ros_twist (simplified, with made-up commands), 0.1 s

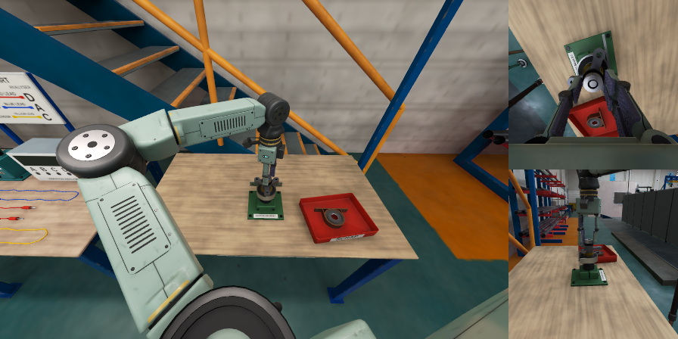R 624 -217 174, 0 0 -100, 80 -60 0, 38. Base. Camera 235 -28 603, 69 -25 -68, -34 -94 0

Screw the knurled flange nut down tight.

twist: {linear: {x: 0.000, y: 0.000, z: 0.000}, angular: {x: 0.00, y: 0.00, z: 1.98}}
gripper: {position: 0.037}
cmd_vel: {linear: {x: 0.000, y: 0.000}, angular: {z: 0.00}}
